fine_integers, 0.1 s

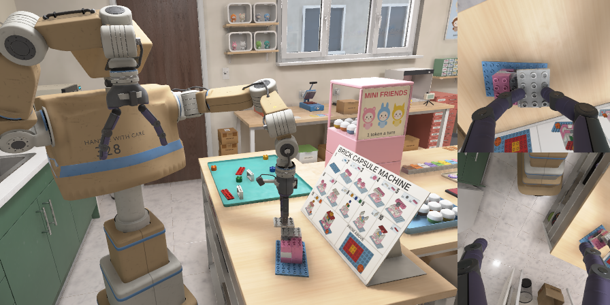R 342 -55 419, 0 0 -100, 0 100 0, 126, tips 0 -74 146, 0 74 147. L 454 343 119, -1 -1 -100, -75 66 0, 21, tips 0 18 146, 0 -20 147. Base. Camera 1026 -274 629, -77 55 -33, 60 80 -4
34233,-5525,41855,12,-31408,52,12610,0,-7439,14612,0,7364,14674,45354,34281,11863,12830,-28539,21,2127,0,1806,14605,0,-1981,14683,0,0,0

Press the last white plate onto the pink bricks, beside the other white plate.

34242,-5510,41846,8,-31409,29,12610,0,-7436,14613,0,7360,14675,48902,32664,11985,12242,-28906,-40,639,0,606,14105,0,-181,13983,-18,10,-2
